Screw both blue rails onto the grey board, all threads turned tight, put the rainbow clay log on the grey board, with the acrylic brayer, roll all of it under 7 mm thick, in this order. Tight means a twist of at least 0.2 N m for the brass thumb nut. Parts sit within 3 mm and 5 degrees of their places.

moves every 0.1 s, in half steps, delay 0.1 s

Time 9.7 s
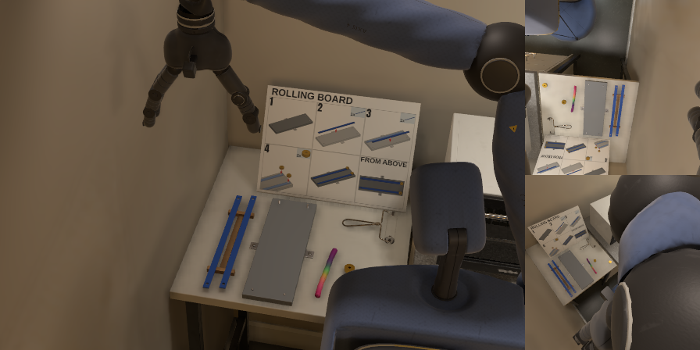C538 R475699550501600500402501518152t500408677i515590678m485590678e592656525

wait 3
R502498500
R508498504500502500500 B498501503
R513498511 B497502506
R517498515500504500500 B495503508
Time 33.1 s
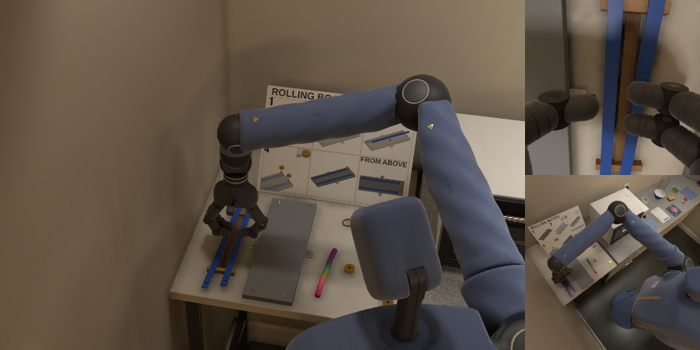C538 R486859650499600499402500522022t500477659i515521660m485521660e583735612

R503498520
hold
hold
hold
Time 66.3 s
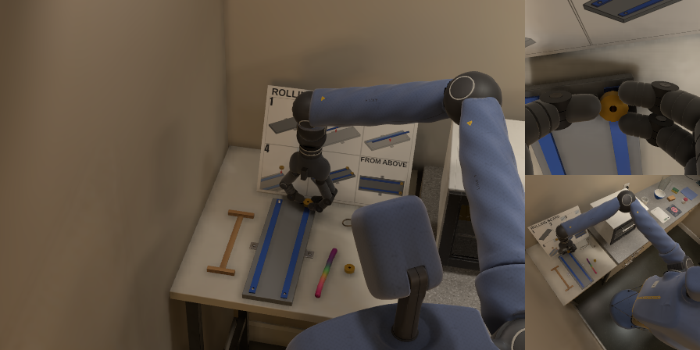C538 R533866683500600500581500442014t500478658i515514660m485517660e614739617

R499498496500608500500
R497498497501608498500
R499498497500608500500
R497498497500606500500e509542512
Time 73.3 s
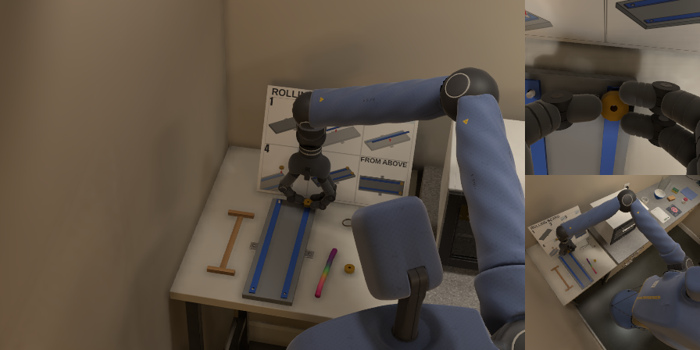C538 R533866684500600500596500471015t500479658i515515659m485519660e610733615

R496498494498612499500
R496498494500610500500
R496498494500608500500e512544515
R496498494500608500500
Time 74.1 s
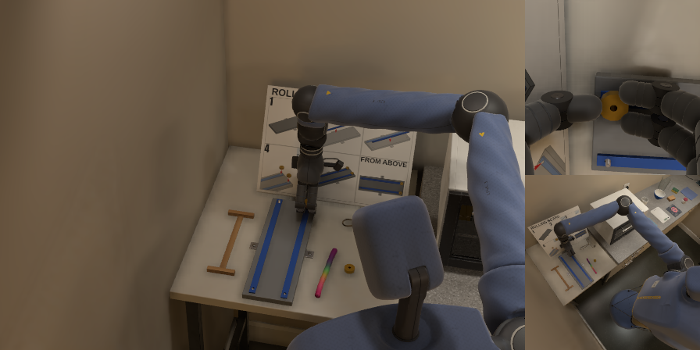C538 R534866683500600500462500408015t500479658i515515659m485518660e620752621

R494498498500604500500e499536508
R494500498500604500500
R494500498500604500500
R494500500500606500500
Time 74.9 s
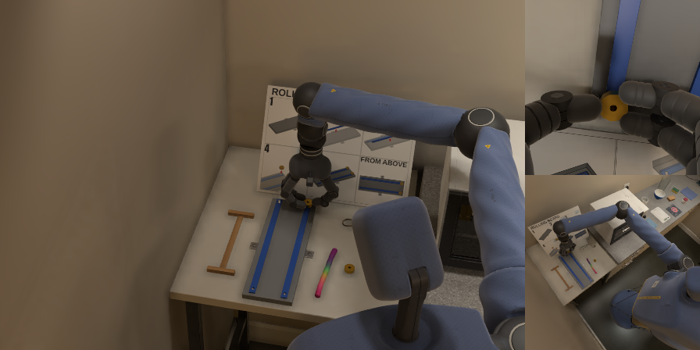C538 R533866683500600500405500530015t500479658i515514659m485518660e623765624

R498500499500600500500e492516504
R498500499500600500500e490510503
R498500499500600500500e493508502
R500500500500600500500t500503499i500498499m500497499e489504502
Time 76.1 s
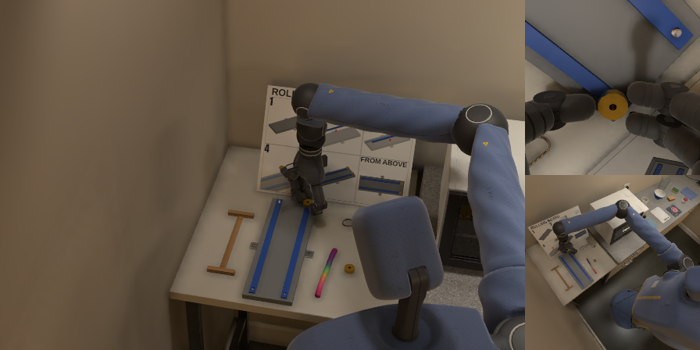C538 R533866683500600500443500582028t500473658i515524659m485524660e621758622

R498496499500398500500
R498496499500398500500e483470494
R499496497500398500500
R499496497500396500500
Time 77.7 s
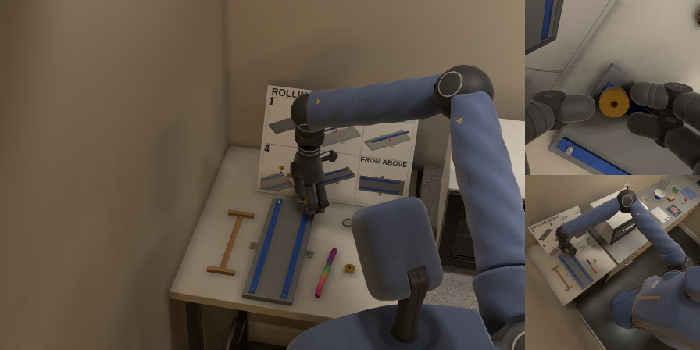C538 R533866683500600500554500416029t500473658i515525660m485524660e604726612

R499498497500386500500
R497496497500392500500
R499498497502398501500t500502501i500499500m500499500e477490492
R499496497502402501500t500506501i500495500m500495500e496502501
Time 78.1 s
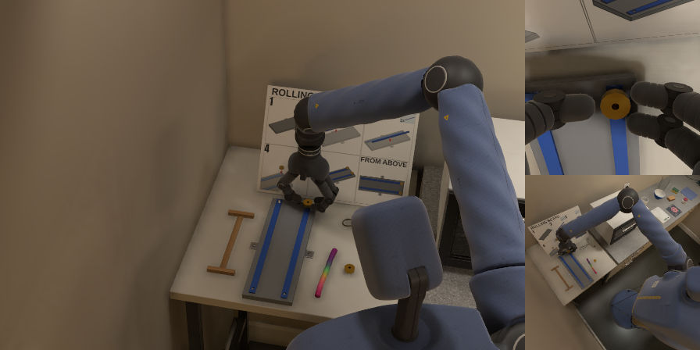C538 R533866683500600499598499482029t500473658i515525660m485524660e596719607

R501498498500402500500t500506500e502510505
R499498497500402500500i500495500m500495500e498510506
R499498497500402500500t500503500i500495500m500495500e496510505
R499498496501402498500t500498500i500495500m500501500e499510504
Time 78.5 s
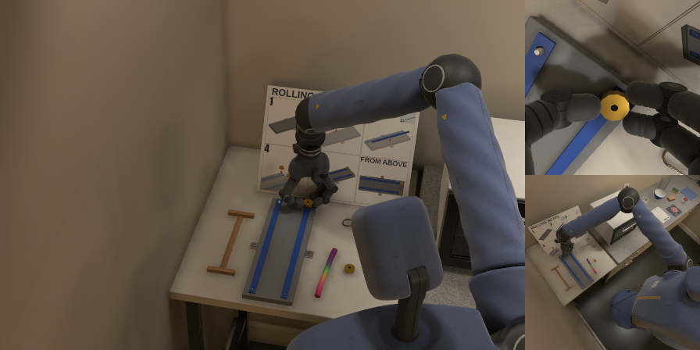C538 R533866683500600500586500551018t500479659i515519660m485520660e597719607

R499498497501428498500i500495500m500501500
R499498497500464500500t500500499i500500499m500498499
Rt500504498i500499498m500496498
Rt500507497i500497498m500494498
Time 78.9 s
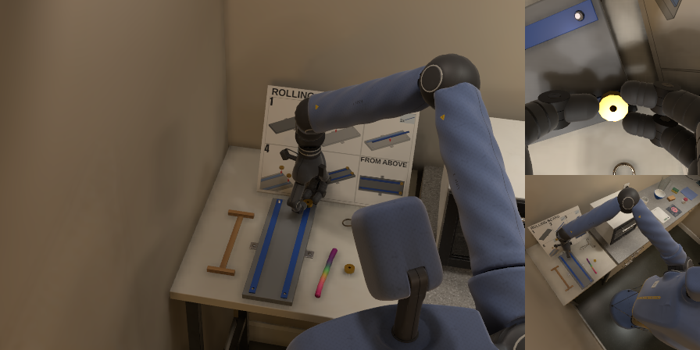C538 R533866683500600500557500582018t500477659i515517660m485520660e596719607

Rt500506498
hold
R499496497500512500500
R496496499500552500500
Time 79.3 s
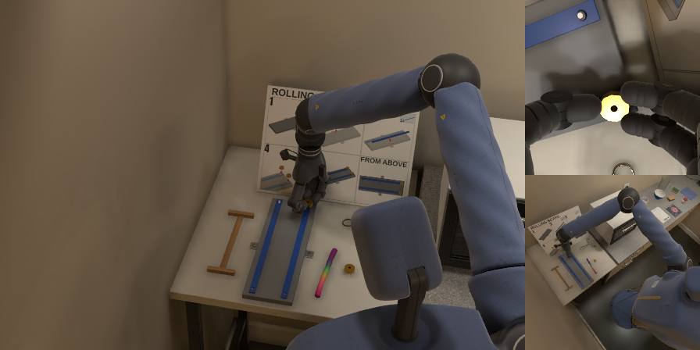C538 R533866683500600500560500580016t500479658i515516660m485519660e596719607

R496498499500594500500
R496498499500612500500m500494497e547560534
R496498499500614500500t500505497i500496498m500493496
R499498497500614500500t500506497m500492496
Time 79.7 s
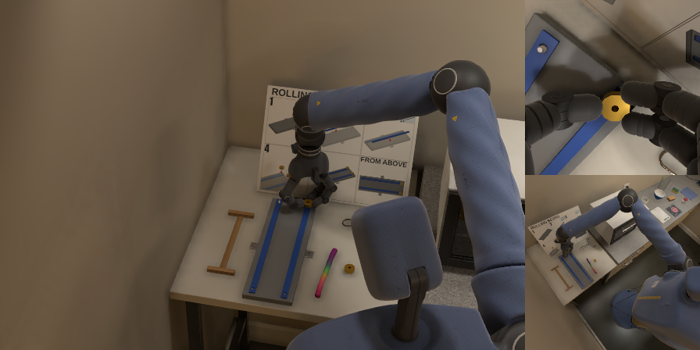C538 R533866683500600500596500530015t500480658i515516660m485519661e603725611

R497498497500614500500
R497498497500612500500i500495498m500491496
R497498497500612500500
R498498495498612499500
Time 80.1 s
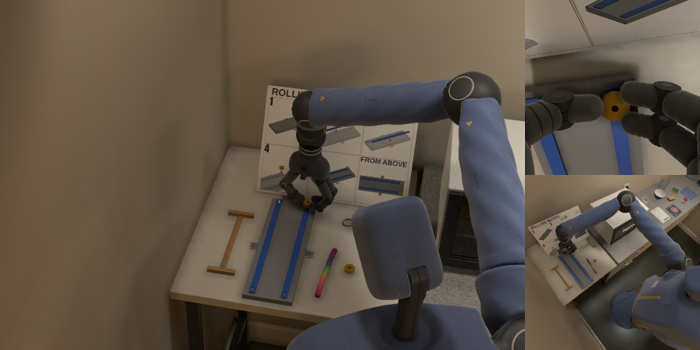C538 R533866684499600500587501450015t500480658i515516659m485519660e611735616

R497498497498610499500e509546516
R495498496498608499500
R495498496500606500500
R495498496500608500500
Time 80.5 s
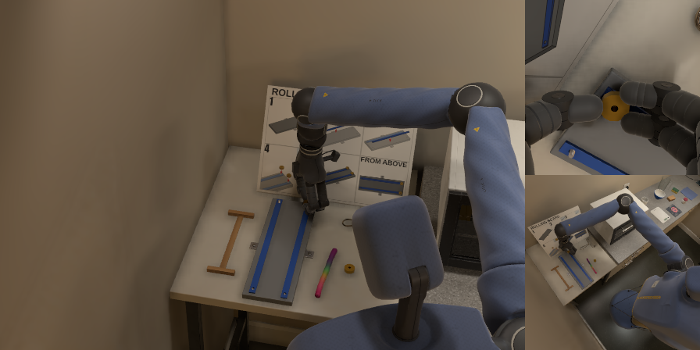C538 R534866684500600500526500403015t500480658i515515659m485519661e616744619

R495498496500606500500
R495498496500606500500e503538510
R495498496500604500500
R494498498500604500500
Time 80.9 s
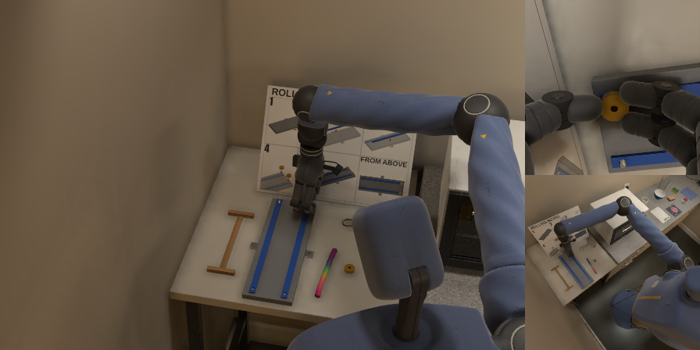C538 R534866683500600500444500417014t500480658i515515659m485518660e620753621

R496498499500604500500
R496498499500604500500e500534506
R496498499499602502500
R496498499500602500500
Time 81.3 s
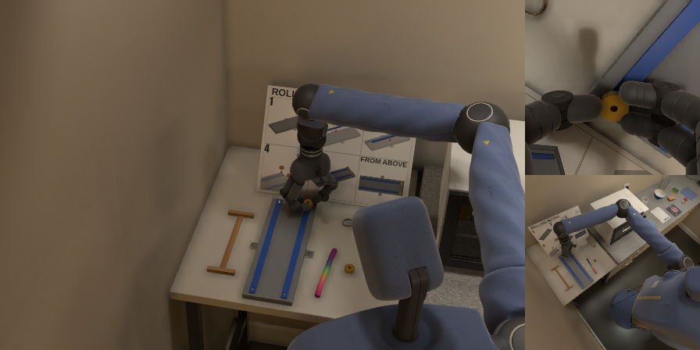C538 R534866683500600500403500478014t500480658i515515659m485518661e622760623

R496498499500604500500
R496498499500602500500e496528505
R496498499499602502500
R498498499500600500500e497522503
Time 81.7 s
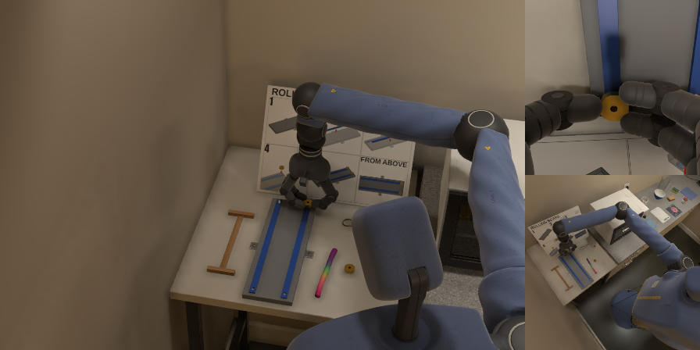C538 R533866683500600500409500541014t500480658i515515659m485518661e623764623

R498498499500600500500e493512502
R498498499500600500500e491502501
R499496497500598500500t500504498i500498499m500494497e496504501
R499496497500598500500t500501500i500499500m500499500e493506502
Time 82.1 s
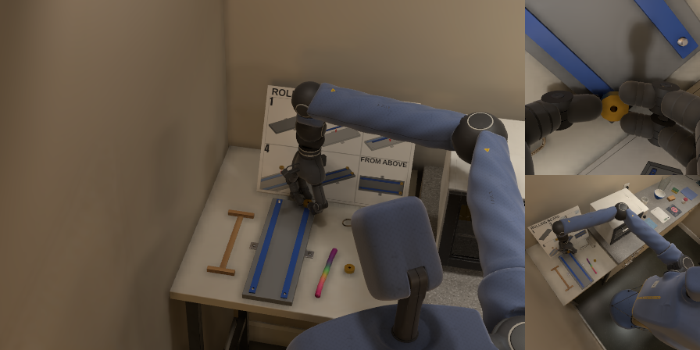C538 R533866683500600500459500591014t500480658i515515659m485518661e622766624

R499498497500596500500t500499500i500501500m500501500e496504501
R499498497502542501500t500497500i500502500m500502500e494482498
R501498498502466501500t500496500i500504500m500503500
R501496498500416500500t500495500i500507500m500505500e491476497
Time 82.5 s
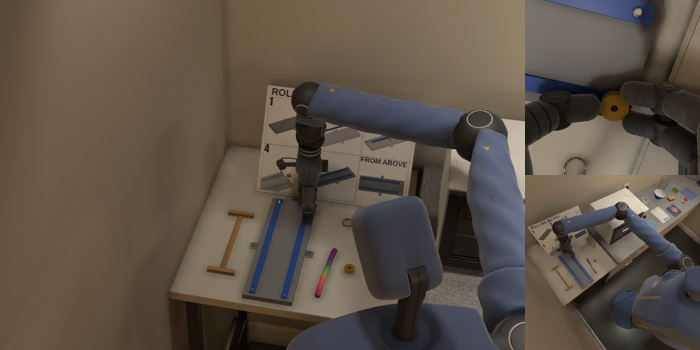C538 R533866683500600500494500600020t500477658i515517660m485521661e622763623

R501498498500400500500i500509500m500504499
R498496499500398500500t500499500e489476496
R498498499500398500500i500503500
R497496501500398500500e485472495
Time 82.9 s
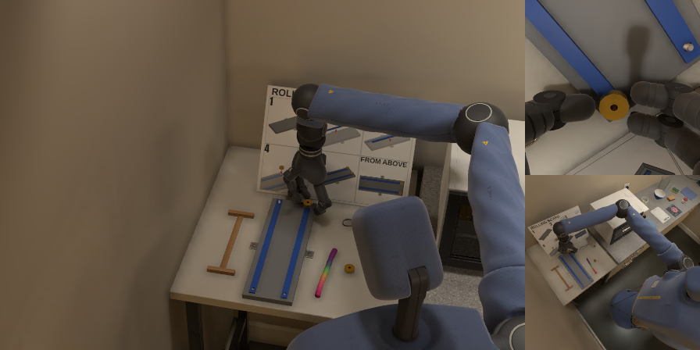C538 R533866683500600500429500570029t500474658i515525660m485525660e621757622

R499498497500396500500i500499500
R499496497500396500500e484466492
R499496497500396500500
R498496499502396501500
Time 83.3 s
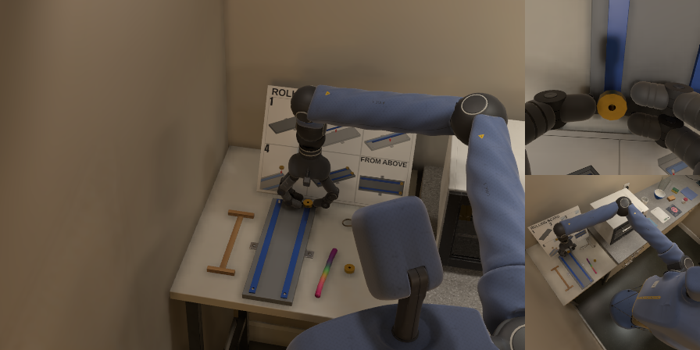C538 R533866683500600499400500502028t500474658i515525660m485525660e618750621

R498496499502396501500
R498496499500394500500e476468491
R497496497501392498500
R497496497501392498500
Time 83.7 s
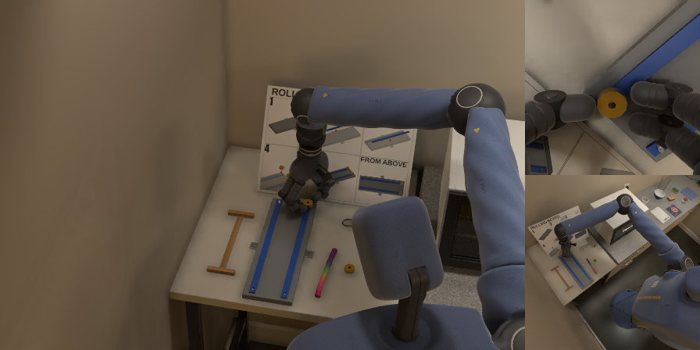C538 R533866683500600499421500439028t500474658i515525660m485525660e616744619

R499496497500392500500e474466489
R498496499500392500500
R498496499502392501500
R497496497502392501500e469466485
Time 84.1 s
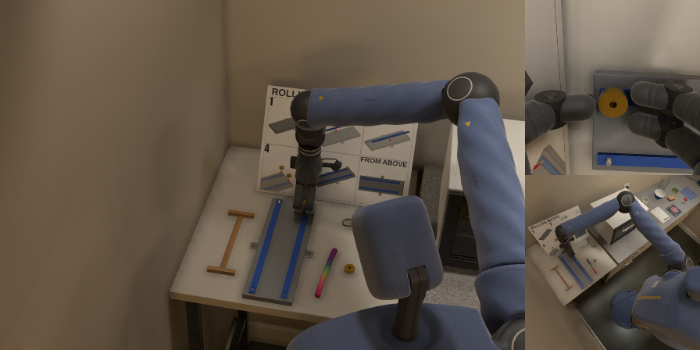C538 R533866683500600500488500401028t500474658i515525660m485525660e611735616

R499496497500390500500
R499496497500386500500
R497496497500386500500e460466481
R499496497502388501500
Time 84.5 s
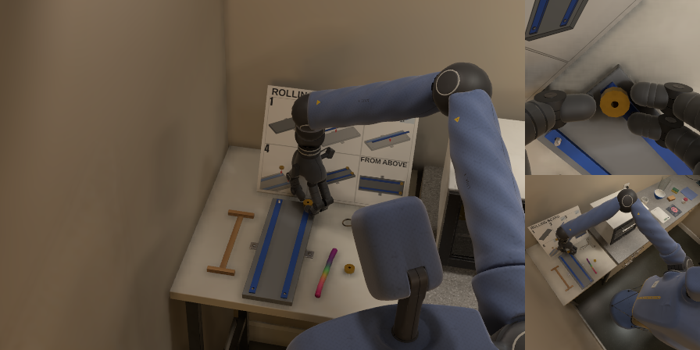C538 R533866683500600499572499430028t500474658i515525660m485525660e602725611

R497496497502392501500
R499498497500398500500e470486489
R498496499500402500500e482498496
R499498497500400500500e495506502
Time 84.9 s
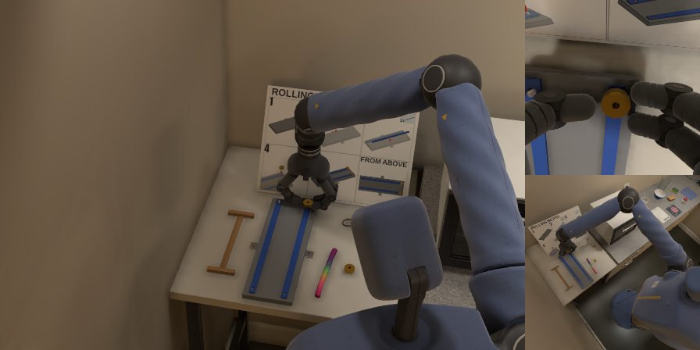C538 R533866683500600500600500499028t500474658i515525660m485525660e596719607

R499498497500400500500t500505500i500496500m500495500e501510504
R499496497500402500500e501510504
R499498497500402500500i500495500m500495500e499510504
R499498497500400500500t500503500i500496500m500495500e497508503
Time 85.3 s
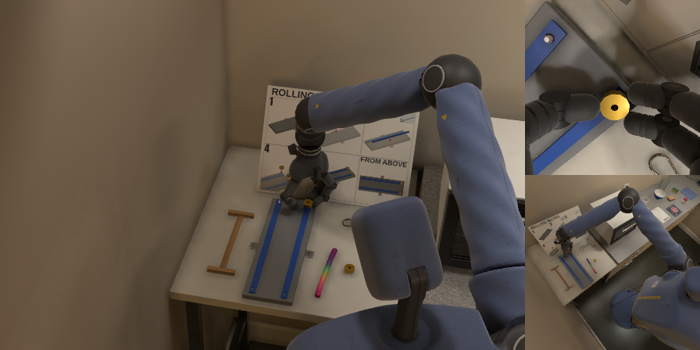C538 R533866683500600500581500558020t500478658i515521660m485521660e597719607

R499498497501400498500t500498500i500496500m500495500e497508503
R499498497501426498500i500496500m500501500e498512506
R499498497500464500500i500496500
Ri500496500
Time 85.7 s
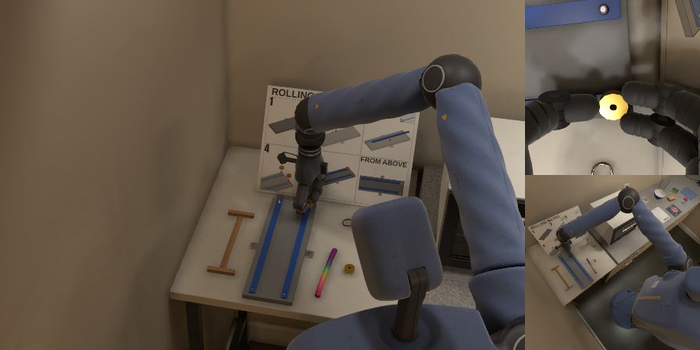C538 R533866683500600500533500594018t500477658i515516660m485519660e597720608

Ri500496500
Rt500501500i500501500m500499500
Rt500504499i500499499m500497499
Rt500507498i500496498m500495498
Rt500507497i500495497m500495497
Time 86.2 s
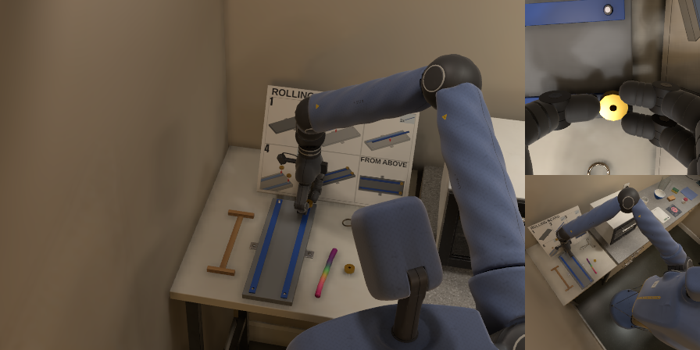C538 R533866683500600500533500594015t500479658i515515660m485519660e597720608

R499496497500510500500t500504498i500496498m500496498
R496496499500544500500t500504498i500495498e535544528
R496496499500576500500e565578545
R498496499500594500500t500504498m500494497e566590546
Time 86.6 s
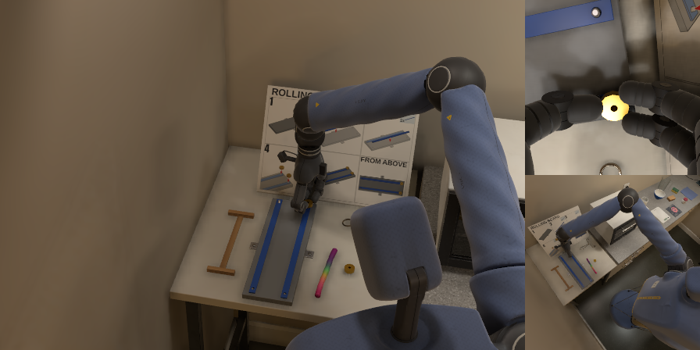C538 R533866683500600500558500581014t500480657i515514660m485520660e605726612

R498498499500598500500t500505498i500494497m500493497e552588538
R499498497500598500500i500494496m500493496e538578531
R499498497500596500500m500492496
R499498496500596500500
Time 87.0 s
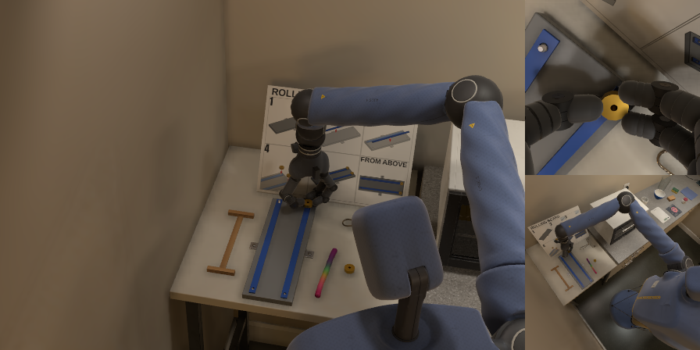C538 R533866684500600500597500524014t500480657i515514660m485520660e614740618

R499498496500594500500
R499498496498578499500e499526508
R498498495498562499500
R498498495500554500500
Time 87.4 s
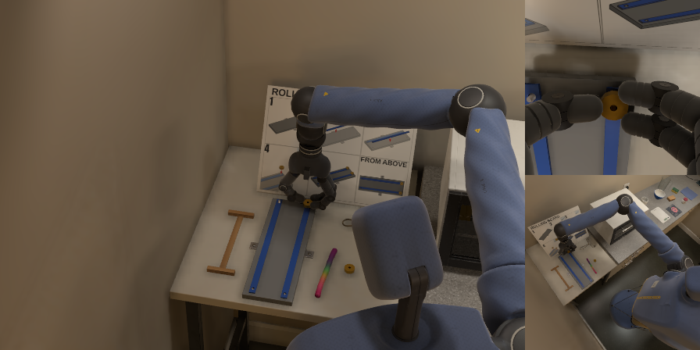C538 R533866684500600500595500467014t500480657i515514660m485519660e616745619

R498498495500552500500
R498498495500552500500
R496498494501552498500
R496498494501552498500e490510503
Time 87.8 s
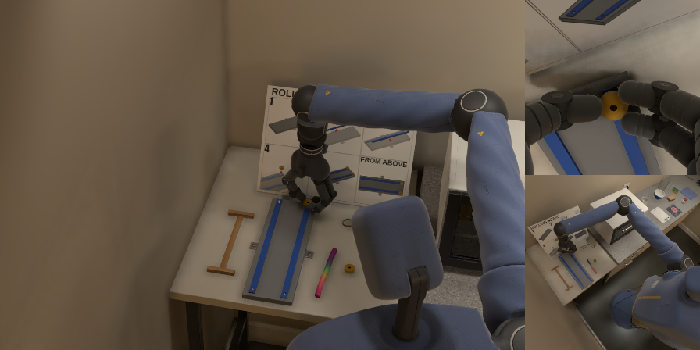C538 R534866684500600500576500435014t500480657i515514660m485519660e618749621

R496498494500550500500e487496500
R496498494500550500500
R496498494500552500500
R495498496500552500500e493508502
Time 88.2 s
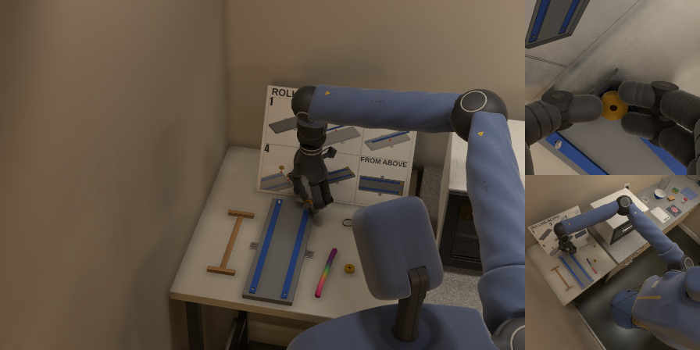C538 R534866684500600500546500411014t500480657i515514660m485519660e619750621

R495498496500552500500e488492498
R495498496500552500500
R493498495500552500500
R495498496500552500500e495510502
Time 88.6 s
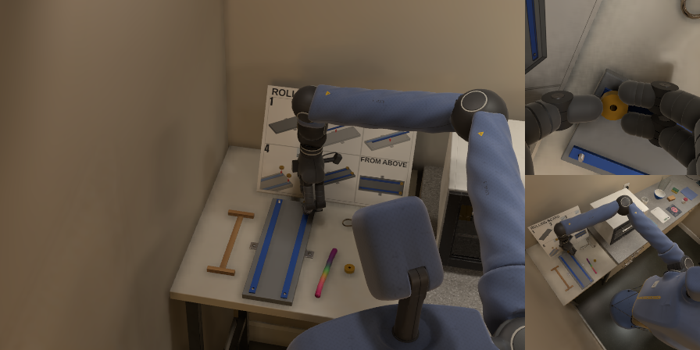C538 R534866683500600500510500401014t500480657i515514660m485519660e619750621

R493498495500552500500e485494499
R493498495500552500500e487496500
R492498497500550500500e494514504
R494498498500550500500e494514504
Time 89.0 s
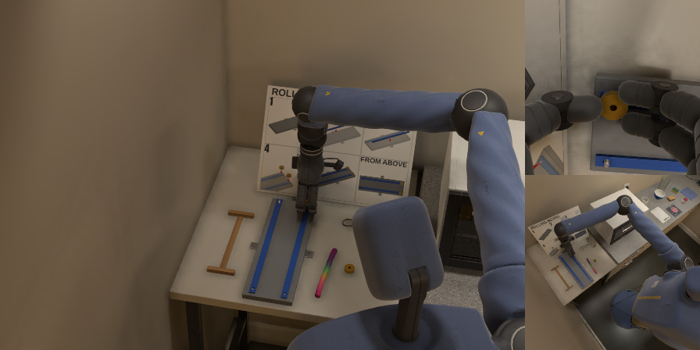C538 R534866683500600500477500403014t500480657i515514660m485519660e618748620

R494498498500552500500
R492498497500552500500e491504501
R494498498500552500500e488492498
R494498498500552500500
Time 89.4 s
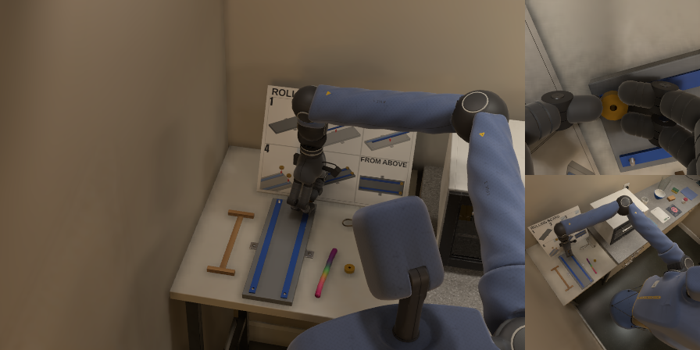C538 R534866683500600500439500421014t500480657i515514660m485519660e618748620

R494498498500550500500
R494498500500550500500e495512502
R494498500500552500500e488494498
R494498500500552500500
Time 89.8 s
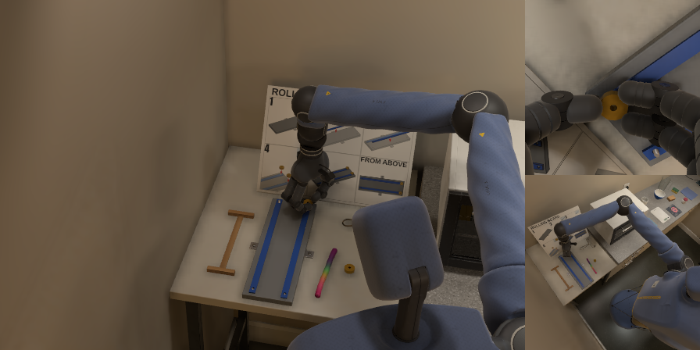C538 R534866683500600500414500448014t500480657i515514660m485519660e618749620

R494498500500552500500
R494498500500552500500e497508501
R494498500500552500500e488492498
R496498501500552500500
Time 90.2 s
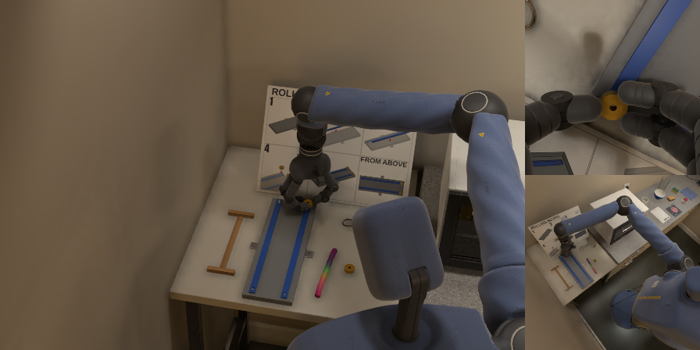C538 R534866683500600500401500483014t500479657i515514660m485519660e618748620

R496498501500552500500e499516504
R496498501502552501500e497506501
R496498501502552501500e492496499
R496498501500552500500
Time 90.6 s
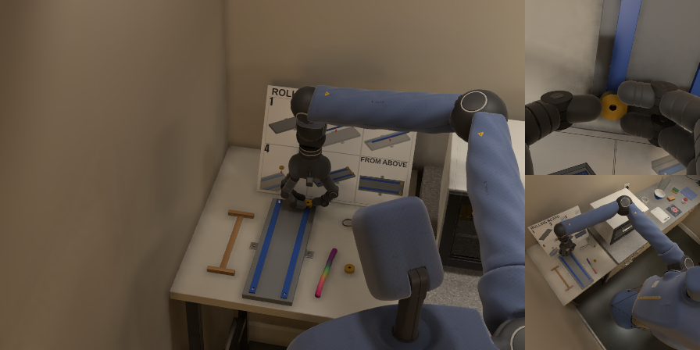C538 R533866683500600500402500520014t500479657i515514660m485518660e618748620

R499498497500498500500
hold
hold
hold
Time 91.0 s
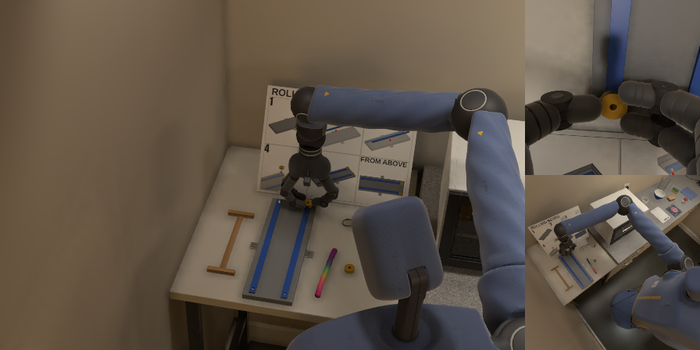C538 R533866683500600500402500520014t500479657i515514660m485518660e618748620

hold
R497498497500514500500
R497498497500528500500t500509497i500491495m500491495
R497498497500534500500t500510496i500490494m500490494e497508501
R496498499502536501500e492496499
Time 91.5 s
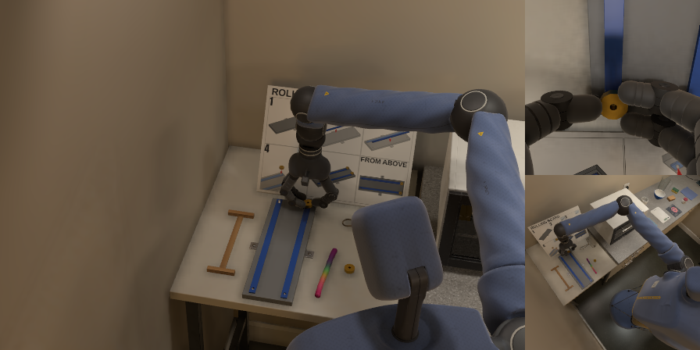C538 R533866682501600500404501529014t500479657i515514660m485519660e618749620

R496498499502538501500m500489494
R496498499499538502500e497510503
R497500501499538502500
R498498499500536500500t500511495i500494496m500488494
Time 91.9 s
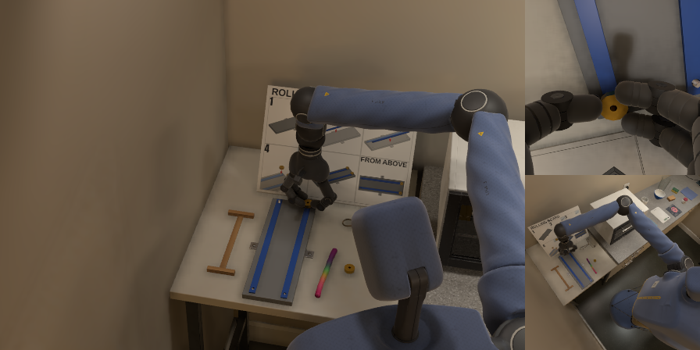C538 R533866682500600500417500556013t500479658i515510658m485519660e618749620

R498498499500536500500e493504502
R498498499500534500500t500513494i500495497m500485493e490492498
R498498499500522500500
R498498499500510500500t500513494i500497499
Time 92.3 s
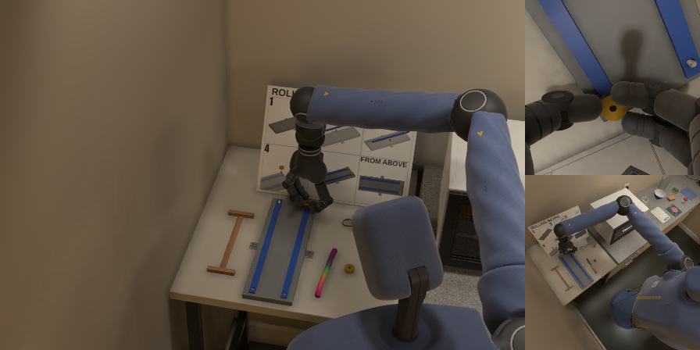C538 R533866682500600500432500573011t500480658i515507657m485520660e618748620

hold
Ri500499501m500484492
R500500500500502500500
R498500499500514500500
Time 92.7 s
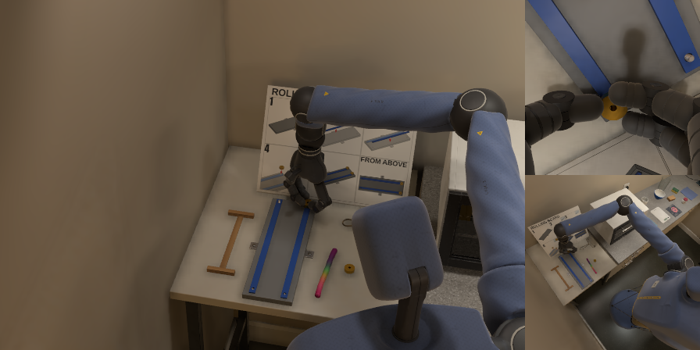C538 R533865682500600500435500576010t500481659i515506657m485520661e618748620

R496500499500528500500e497512503
R496500499500536500500
R496500499500534500500t500513493i500501501m500483491
R496500499500522500500t500512494i500497498m500484491
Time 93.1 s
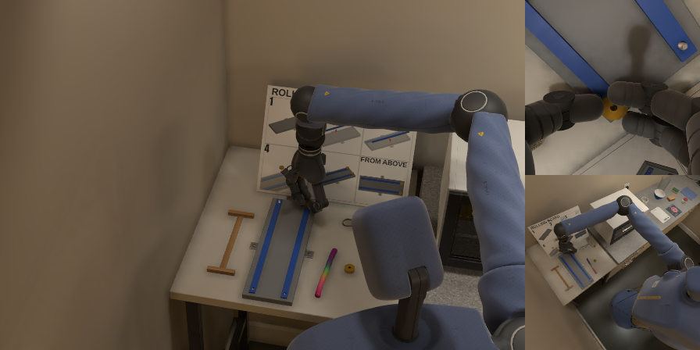C538 R533865682500600500452500588009t500481658i515505657m485520661e618750621

hold
hold
R499498497500500500500
hold
hold
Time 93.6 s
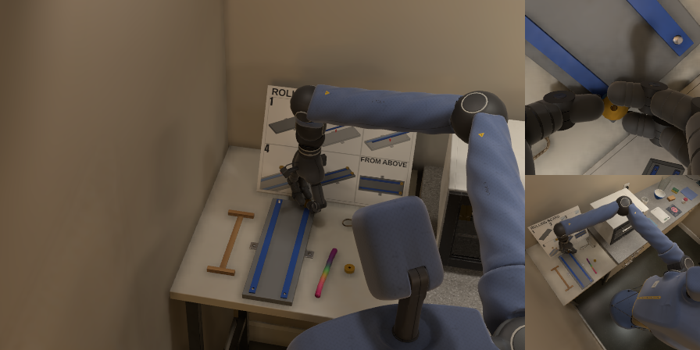C538 R533865682500600500455500589009t500481658i515505657m485520661e619750621

hold
R499496497500500500500
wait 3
Rt500511494m500484492
Rt500505497i500499499m500492496
R496498499502504501500t500499500i500501500m500499500
Rt500498500i500502500m500502500
Rt500497500i500504500m500503500
